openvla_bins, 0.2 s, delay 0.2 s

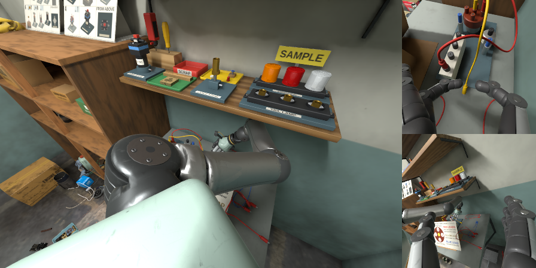R 417 244 82, 3 -63 78, 94 28 19, 126, tips 0 -75 145, 23 74 147, 0 74 147, -23 74 147. L 67 93 874, -65 40 65, 30 -65 70, 21, tips 0 20 129, 23 -103 129, 0 -18 131, -23 -102 130. Base. Head 61 43. Camera 811, 0 -73 -68

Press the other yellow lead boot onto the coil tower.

128 128 128 128 128 128 255 128 128 128 128 128 128 128 128 128 128 128 128 132 144 139 118 138 117 41 128 128 128 128 128 128 128 128 128 128 128 128 128 128 128 128 128
